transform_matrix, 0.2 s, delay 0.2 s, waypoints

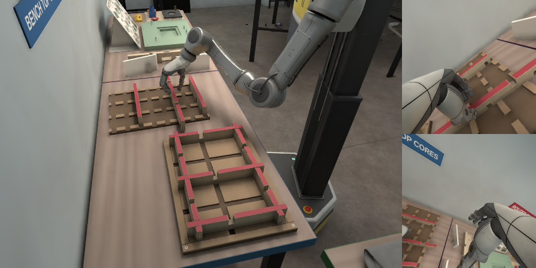R 597 -111 1356, 0 0 -100, 100 0 0, 104, tips 9 -10 133, 25 112 135, 7 113 135, -11 113 131. L 609 106 927, 0 0 -100, -96 -28 0, 27, tips 15 -29 134, 25 -72 135, 6 -72 135, -11 -72 132. Base. Camera 428 1145 1526, 5 -78 -63, -100 -6 -1
right matrix: 0.000 1.000 -0.002 0.597 1.000 0.000 -0.001 -0.111 -0.001 -0.002 -1.000 1.356; gripper: 0.104; thumb: 0.009 -0.010 0.133; index: 0.025 0.112 0.135; middle: 0.007 0.113 0.135; ring: -0.011 0.113 0.131
left matrix: 0.281 -0.960 -0.003 0.609 -0.960 -0.281 0.003 0.106 -0.004 0.002 -1.000 0.927; gripper: 0.027; thumb: 0.015 -0.029 0.134; index: 0.025 -0.072 0.135; middle: 0.006 -0.072 0.135; ring: -0.011 -0.072 0.132
base: 0.000 0.000 0.000

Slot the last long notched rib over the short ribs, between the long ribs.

right matrix: 0.000 1.000 -0.001 0.597 1.000 0.000 -0.001 -0.111 -0.001 -0.001 -1.000 1.356
left matrix: 0.273 -0.962 -0.003 0.609 -0.962 -0.273 -0.003 0.108 0.002 0.004 -1.000 0.926; thumb: 0.015 -0.028 0.134; index: 0.025 -0.071 0.135; ring: -0.011 -0.071 0.131
base: 0.000 0.001 0.000
